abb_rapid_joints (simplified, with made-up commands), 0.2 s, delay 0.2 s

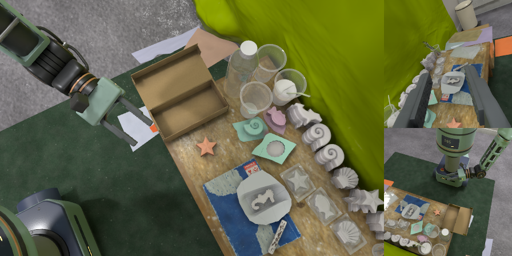R joints -58 79 -19 104 -58 60 8, 455 80 333, 42 -88 -21, -90 -36 -26, 39. Torso joints 28. Camera 463 -105 903, 14 25 -96, 88 -48 0
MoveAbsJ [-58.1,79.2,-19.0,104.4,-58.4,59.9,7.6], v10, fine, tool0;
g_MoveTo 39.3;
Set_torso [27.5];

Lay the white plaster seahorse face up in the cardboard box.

MoveAbsJ [-34.8,71.2,-13.9,105.3,-50.9,36.4,7.9], v500, fine, tool0;
g_MoveTo 31.5;
